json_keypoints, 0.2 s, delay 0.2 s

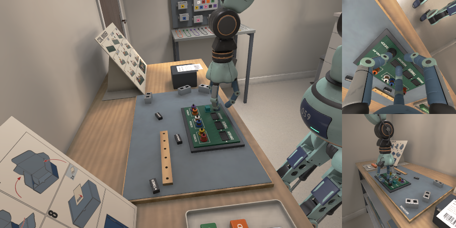R 391 -17 61, 0 0 -100, -35 94 0, 30, tips 0 -26 149, 19 10 147, -19 11 147. Base. Camera 567 591 417, -1 -85 -52, -99 7 -9
{"arm": {"points": [390.7, -16.9, 181.1, 399.8, -40.5, 61.2, 382.2, 6.3, 61.0], "thumb": [0.0, -25.9, 149.4], "index": [18.9, 10.5, 146.8], "middle": [-18.7, 10.6, 146.7]}, "base": [0.0, 0.0, 0.000]}

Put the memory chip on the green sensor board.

{"arm": {"points": [391.4, -17.5, 184.6, 400.2, -40.1, 64.5, 382.8, 6.2, 64.7], "thumb": [0.0, -24.5, 146.5], "index": [21.0, 12.0, 146.8], "middle": [-21.2, 12.1, 146.7]}, "base": [-0.2, -0.2, 0.000]}
